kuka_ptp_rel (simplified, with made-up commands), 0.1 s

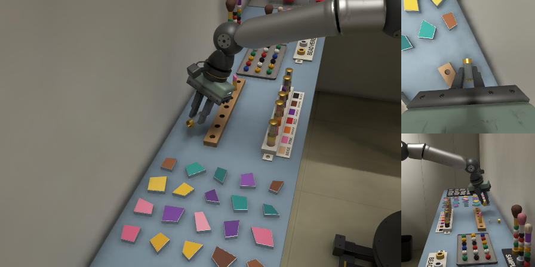R joints -29 69 -38 50 54 53 103, 790 229 59, 31 23 -92, 90 -39 21, 20. Torso joints 494. Base. Camera 500 1000 689, 26 -72 -64, -95 -32 -3

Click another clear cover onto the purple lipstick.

PTP_REL {A1 -2.06, A2 -3.57, A3 0.26, A4 6.86, A5 -0.57, A6 -5.12, A7 -7.25}
GRIP(0.2)
